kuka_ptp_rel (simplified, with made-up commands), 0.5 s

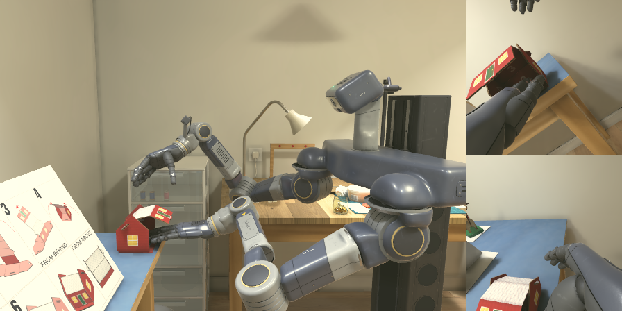R joints 54 79 -38 87 77 -84 51, 571 -259 985, 20 68 -71, 97 -26 2, 96, tips 15 -12 123, 21 106 124, 4 106 126, -13 106 122, -28 104 103. L joints -10 68 -75 89 5 -88 74, 514 -161 784, 44 -9 -89, -88 18 -45, 30, tips 55 -104 74, 27 -144 96, 4 -153 102, -17 -142 101, -40 -123 85. Torso joints 340. Base. Camera 563 858 1231, -20 -97 -15, -98 21 0

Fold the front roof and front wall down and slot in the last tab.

R: PTP_REL {A1 -4.97, A2 6.06, A3 -4.39, A4 -4.28, A5 -1.74, A6 -3.38, A7 -0.64}
R: GRIP(85.9)
R: SET_thumb({thumb_x -0.1, thumb_y 14.7, thumb_z 2.8})
R: SET_index({index_x -0.1, index_y -8.9, index_z 2.3})
R: SET_middle({middle_x -0.1, middle_y -5.2, middle_z -0.1})
R: SET_ring({ring_x 0.1, ring_y -8.0, ring_z 0.1})
R: SET_little({little_x -0.3, little_y -6.2, little_z 2.5})
L: PTP_REL {A1 1.16, A2 -2.56, A3 -4.09, A4 12.58, A5 -3.00, A6 -9.75, A7 3.70}
L: GRIP(30.2)
